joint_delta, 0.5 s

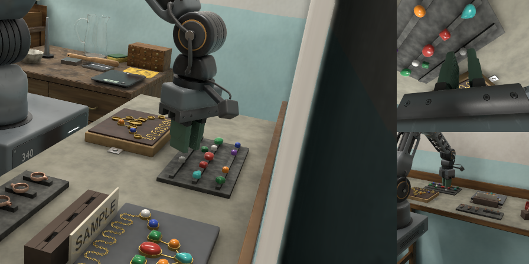R joints 6 23 107 0 50 24, 496 -46 894, 0 0 -100, -50 -87 0, 17. Torso joints 432. Camera 665 -718 1166, -20 92 -34, 96 26 14

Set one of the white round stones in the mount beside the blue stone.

R498522514500465501500
